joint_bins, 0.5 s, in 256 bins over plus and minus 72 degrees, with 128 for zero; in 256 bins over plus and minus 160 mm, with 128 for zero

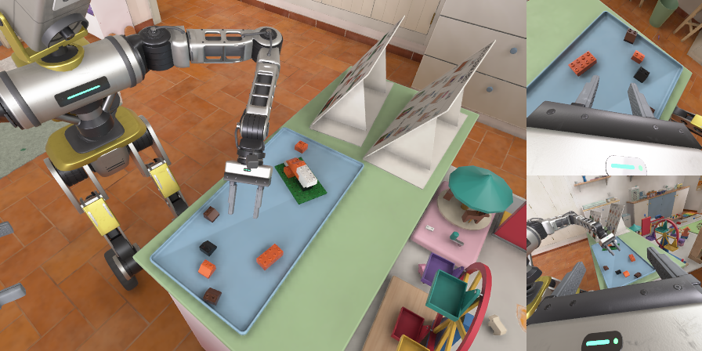R joints 44 48 -5 89 -53 89 -51, 456 -238 343, 11 98 -17, 99 -10 3, 110. L joints 80 64 -95 114 -98 35 -2, 478 162 100, 43 -55 -72, -79 -62 0, 52. Torso joints 321. Base. Camera 856 -93 774, -49 42 -76, 65 76 0

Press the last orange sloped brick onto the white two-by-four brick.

128 128 128 128 128 128 128 255 123 91 130 102 145 130 99 121 129 128 128 128
